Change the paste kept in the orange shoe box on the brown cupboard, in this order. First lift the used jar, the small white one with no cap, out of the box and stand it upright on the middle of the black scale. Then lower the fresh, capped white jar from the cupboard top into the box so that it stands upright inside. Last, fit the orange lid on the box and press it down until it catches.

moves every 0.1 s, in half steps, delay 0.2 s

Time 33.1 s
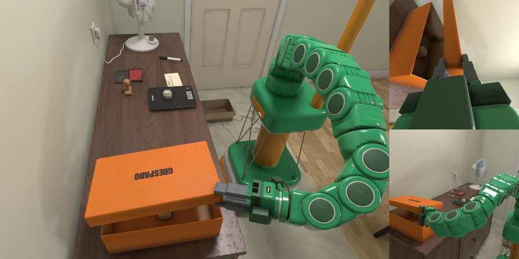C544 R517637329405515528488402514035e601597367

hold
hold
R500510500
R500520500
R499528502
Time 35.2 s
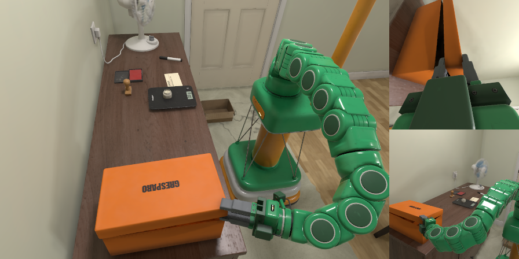C544 R522650326405510529493401509035e603613363

hold
R500502500498500499500
R500500500496500498500
R500500500496500498500
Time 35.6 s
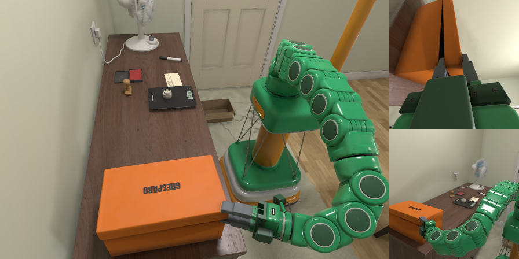C544 R523651325405509529494401509035e603614363

hold
hold
hold
hold
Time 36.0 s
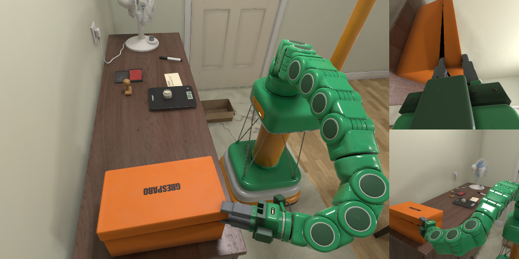C544 R522651325405511529492401511035e603613363

R502496501
hold
R500496500
hold
hold
